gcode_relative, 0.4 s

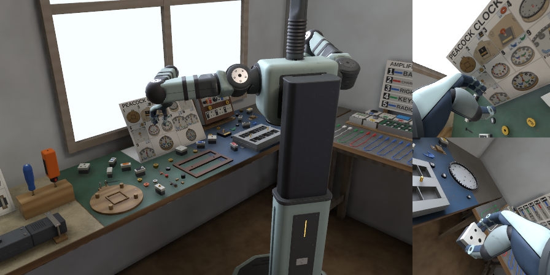R 381 -197 120, 0 1 -100, 77 -64 0, 40, tips 13 12 105, 20 64 105, 6 65 105, -9 36 47. L 376 506 193, 0 -1 -100, -61 -80 1, 35, tips 13 -16 105, 20 -63 105, 5 -63 105, -8 -34 56. Base. Camera -1217 537 800, 91 -14 -40, -16 -99 -2

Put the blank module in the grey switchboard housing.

T1 G91 G1 X0.0 Y0.0 Z0.0 A0.0 B0.0 C0.0 S24.8
T2 G91 G1 X-46.1 Y94.2 Z-39.2 A0.1 B0.0 C15.7 S34.6
